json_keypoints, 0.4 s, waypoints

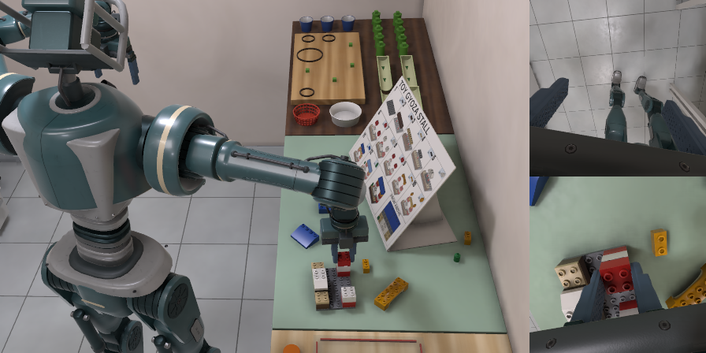R 245 -496 64, 0 -1 -100, 41 -91 1, 30. L 428 214 353, 0 0 -100, 0 -100 0, 110. Base. Camera -784 -781 1257, 69 32 -65, 38 -92 -6
{"right": {"points": [244.6, -494.9, 183.5, 234.7, -472.6, 63.3, 255.3, -518.7, 63.7]}, "left": {"points": [427.8, 214.2, 473.3, 427.8, 148.9, 353.5, 427.9, 278.9, 353.2]}, "base": [0.0, 0.0, 0.000]}

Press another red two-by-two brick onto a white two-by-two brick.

{"right": {"points": [245.3, -494.2, 169.8, 241.1, -486.5, 49.7, 249.3, -504.8, 49.9]}, "left": {"points": [428.7, 213.4, 473.2, 428.5, 148.3, 353.3, 428.6, 278.3, 353.2]}, "base": [0.6, 0.2, 0.000]}
